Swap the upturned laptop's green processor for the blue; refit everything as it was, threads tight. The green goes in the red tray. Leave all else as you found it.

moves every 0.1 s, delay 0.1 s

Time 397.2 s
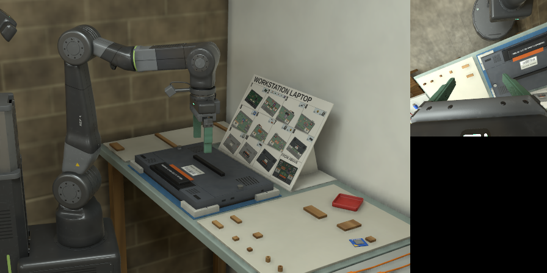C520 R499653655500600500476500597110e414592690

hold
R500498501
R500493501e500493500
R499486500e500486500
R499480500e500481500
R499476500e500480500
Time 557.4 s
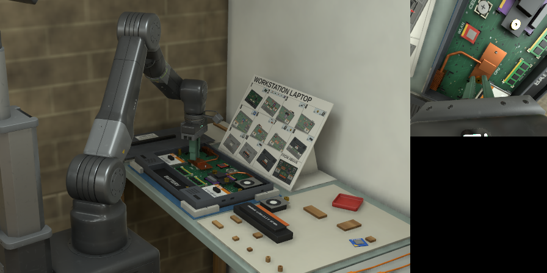C520 R493700746500600500470500405014e455581686

R500499499500440500500
R500499499500440500500
R500499499500445500510
R500499499501465500506
hold
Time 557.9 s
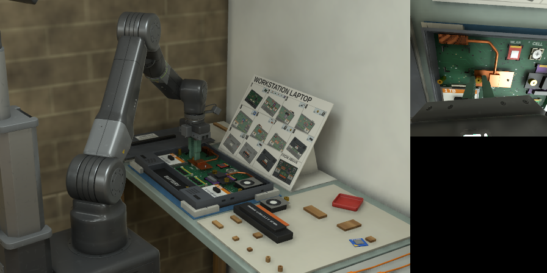C520 R493700746500600500568500426014e455581686

R500499499500498500500
hold
hold
R499499498500504500500
R499499498500525500500
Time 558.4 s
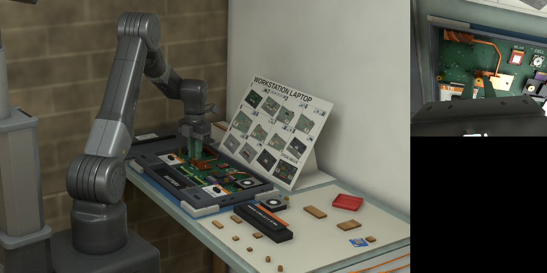C520 R493700746500600500571500430020e455581686

R500499499501548500500
R500499499501558500500
R500499499500560500500
R500499499500560500500
R500499499500560500500
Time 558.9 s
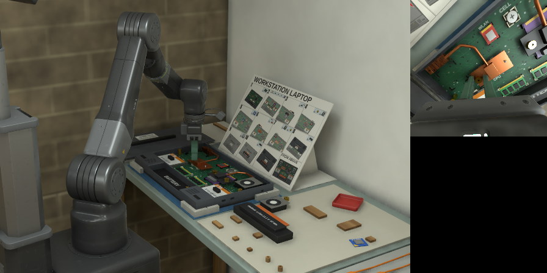C520 R493700746500600500487500401020e455581686

R500499498500560500500
R500499498500560500500
R499500499500560500500
R499499499500560500500
R500499499500560500500
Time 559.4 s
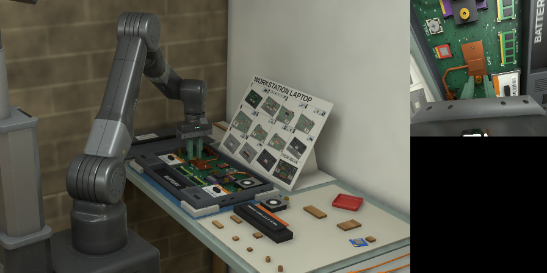C520 R493700746500600500405500469020e455581686

R500499499501560500500
R500499498501559500500
R500499498500559501500
R500499499500560501500
R500499499500560500500
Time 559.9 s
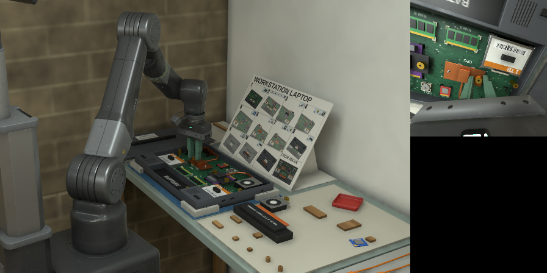C520 R493700746500600500430500571020e455581686

R499499499500560500500
R499499499500560500500
R500500499500560500500
R500499498500560500500
R500499498500560500500
